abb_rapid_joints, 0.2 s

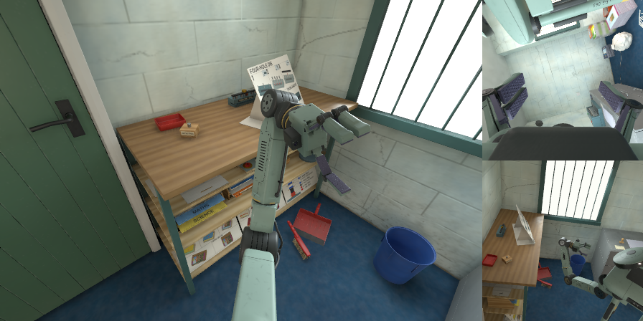R joints 7 57 4 96 32 115 -58, 504 -170 1148, -94 -34 -6, 14 -24 -96, 120. Torso joints 607. Base. Camera 244 1 1352, 81 1 -59, 1 -100 0
MoveAbsJ [6.9,56.9,3.7,96.1,32.0,115.3,-57.5], vmax, fine, tool0;
g_MoveTo 119.9;
Set_torso [607.2];
Set_base [0.0,0.0,0.0];

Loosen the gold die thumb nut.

MoveAbsJ [-3.3,60.4,14.5,95.9,37.9,115.4,-48.2], vmax, fine, tool0;
